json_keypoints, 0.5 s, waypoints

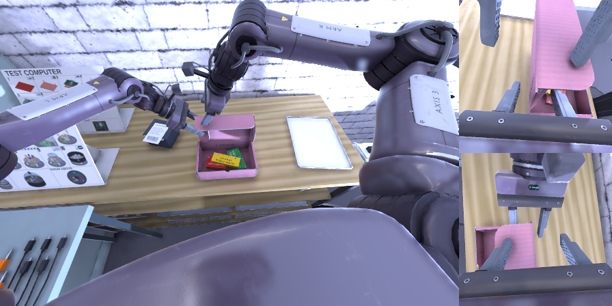R 545 -69 250, 33 35 -88, 94 -24 25, 80. L 552 -46 171, -21 -71 -67, -96 28 0, 50. Base. Head -18 56. Camera 124 -23 609, 53 -17 -83, -31 -95 0
{"right": {"points": [506.4, -111.3, 354.8, 498.8, -56.9, 237.0, 592.2, -80.7, 262.1]}, "left": {"points": [577.1, 39.7, 251.7, 518.3, -35.8, 171.3, 585.5, -55.5, 171.1]}, "base": [0.0, 0.0, 0.000], "head": [-0.314, 0.976]}

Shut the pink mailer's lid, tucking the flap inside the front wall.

{"right": {"points": [506.8, -110.4, 353.3, 499.5, -56.5, 235.3, 592.8, -80.2, 260.8]}, "left": {"points": [611.9, 92.7, 221.1, 573.2, 10.7, 140.7, 604.7, 2.5, 140.6]}, "base": [0.1, 0.1, 0.000]}
